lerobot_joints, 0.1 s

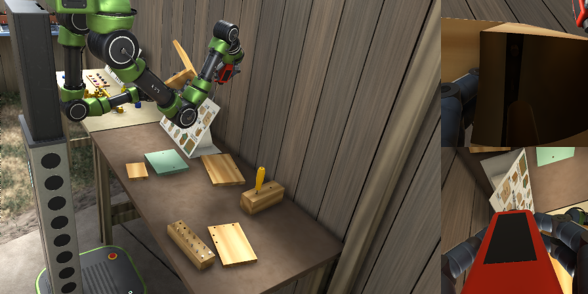R joints -7 38 116 8 -112 -144, 600 -84 1317, 2 46 -89, -97 22 9, 35, tips 0 -27 145, 12 25 146, -12 25 146. L joints 9 -12 111 93 -65 -45, 542 129 1238, 72 -36 59, 0 -85 -52, 11, tips 0 12 144, 12 -16 146, -12 -16 146. Torso joints 759. Base. Camera -260 -1284 1781, 52 70 -48, 83 -54 11
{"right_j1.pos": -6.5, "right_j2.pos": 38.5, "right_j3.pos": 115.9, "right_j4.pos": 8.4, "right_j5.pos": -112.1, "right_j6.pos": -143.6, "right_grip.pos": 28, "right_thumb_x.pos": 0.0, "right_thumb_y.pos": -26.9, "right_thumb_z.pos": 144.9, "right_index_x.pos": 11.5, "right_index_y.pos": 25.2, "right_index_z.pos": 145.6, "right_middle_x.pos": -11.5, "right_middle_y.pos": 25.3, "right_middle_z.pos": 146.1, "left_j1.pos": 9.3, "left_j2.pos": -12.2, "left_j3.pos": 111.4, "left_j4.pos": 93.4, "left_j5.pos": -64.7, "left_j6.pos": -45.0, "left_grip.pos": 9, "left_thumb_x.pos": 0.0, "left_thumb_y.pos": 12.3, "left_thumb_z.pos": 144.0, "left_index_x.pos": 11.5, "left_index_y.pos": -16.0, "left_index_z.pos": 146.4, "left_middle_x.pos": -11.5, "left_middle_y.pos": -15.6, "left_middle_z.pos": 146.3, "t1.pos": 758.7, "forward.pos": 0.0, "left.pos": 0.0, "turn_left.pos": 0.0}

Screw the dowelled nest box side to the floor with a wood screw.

{"right_j1.pos": -12.1, "right_j2.pos": 48.4, "right_j3.pos": 103.8, "right_j4.pos": 10.7, "right_j5.pos": -112.1, "right_j6.pos": -146.1, "right_grip.pos": 16, "right_thumb_x.pos": 0.0, "right_thumb_y.pos": 9.4, "right_thumb_z.pos": 128.8, "right_index_x.pos": 11.5, "right_index_y.pos": -7.2, "right_index_z.pos": 129.9, "right_middle_x.pos": -11.5, "right_middle_y.pos": -6.5, "right_middle_z.pos": 133.0, "left_j1.pos": 17.1, "left_j2.pos": 1.4, "left_j3.pos": 88.5, "left_j4.pos": 109.2, "left_j5.pos": -79.5, "left_j6.pos": -70.3, "left_grip.pos": 0, "left_thumb_x.pos": 0.0, "left_thumb_y.pos": -24.3, "left_thumb_z.pos": 116.6, "left_index_x.pos": 11.5, "left_index_y.pos": 17.3, "left_index_z.pos": 127.8, "left_middle_x.pos": -11.5, "left_middle_y.pos": 17.3, "left_middle_z.pos": 127.9, "t1.pos": 759.0, "forward.pos": 0.0, "left.pos": 0.1, "turn_left.pos": 0.0}
